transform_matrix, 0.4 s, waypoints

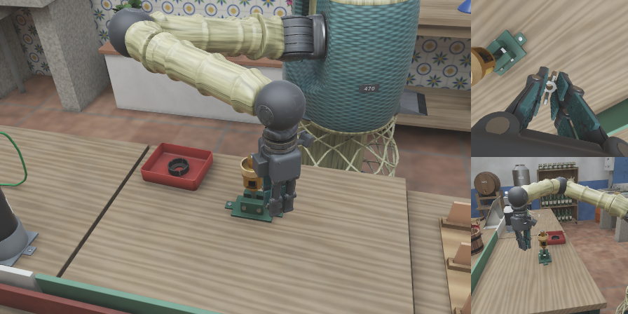R 703 -340 134, 0 0 -100, 95 31 0, 16. Camera 1334 -431 754, -79 1 -62, 5 100 -4
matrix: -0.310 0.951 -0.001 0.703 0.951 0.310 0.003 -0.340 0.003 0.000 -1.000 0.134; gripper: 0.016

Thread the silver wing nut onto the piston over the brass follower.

matrix: -0.752 0.660 -0.007 0.677 0.660 0.752 -0.001 -0.350 0.005 -0.005 -1.000 0.170; gripper: 0.000
